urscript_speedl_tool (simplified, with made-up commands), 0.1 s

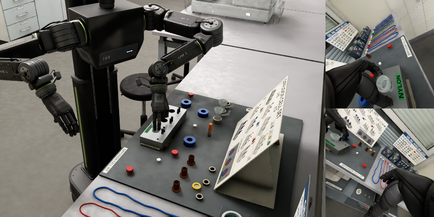R -302 623 857, 0 100 0, 82 0 -57, 81, tips 13 -10 103, 18 89 104, 3 90 105, -11 90 102, -24 88 86. L -6 718 1020, 1 100 0, -8 0 100, 64, tips 13 -1 105, 20 -77 106, 6 -77 105, -9 -34 54, -18 -32 49. Base. Camera 1602, 1 54 84, 100 -3 0

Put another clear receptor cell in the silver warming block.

right: speedl(in_tool([0.000, 0.000, 0.000, 0.00, 0.00, 0.00]), a=5)
right: rq_move(0)
right: set_thumb([0.000, 0.000, 0.000])
right: set_index([0.000, 0.000, 0.000])
right: set_middle([0.000, 0.000, 0.000])
right: set_ring([0.000, 0.000, 0.000])
right: set_little([0.000, 0.000, 0.000])
left: speedl(in_tool([-0.172, 0.095, -0.088, 0.02, -0.01, 0.52]), a=5)
left: rq_move(55)
left: set_thumb([0.000, 0.000, 0.000])
left: set_index([0.000, 0.000, 0.000])
left: set_middle([0.000, 0.000, 0.000])
left: set_ring([0.000, 0.000, 0.000])
left: set_little([0.000, 0.000, 0.000])
set_base([0.000, 0.000, 0.00])
